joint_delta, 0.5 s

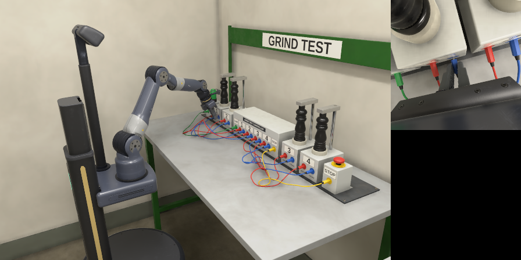R joints -23 43 63 -12 52 28, 652 208 911, 41 0 -91, 0 -100 0, 11. Torso joints 395. Base. Camera -246 -1477 1581, 38 85 -37, 90 -43 -5

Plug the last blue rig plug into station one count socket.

R505515476501501494489 B500500500
